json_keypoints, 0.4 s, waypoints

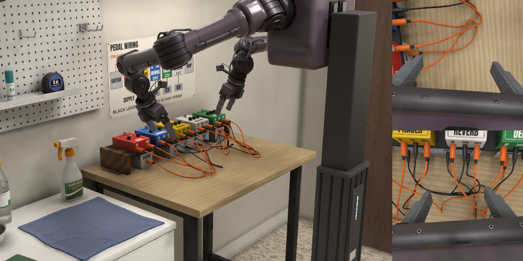R 464 -111 186, 38 6 -92, 14 -99 0, 84. L 445 268 182, -10 -46 -88, -98 21 0, 110. Base. Camera -834 1639 741, 61 -74 -28, -77 -64 1
{"right": {"points": [418.2, -117.5, 296.3, 457.0, -59.3, 185.8, 471.4, -162.4, 185.6]}, "left": {"points": [456.9, 323.5, 287.9, 381.1, 281.3, 182.6, 508.0, 254.2, 182.1]}, "base": [0.0, 0.0, 0.000]}

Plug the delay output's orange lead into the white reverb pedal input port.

{"right": {"points": [334.9, -141.3, 292.1, 371.9, -64.7, 185.5, 404.3, -190.4, 185.4]}, "left": {"points": [456.8, 322.7, 288.1, 381.1, 280.7, 182.8, 507.9, 253.5, 182.3]}, "base": [0.2, 0.0, 0.000]}
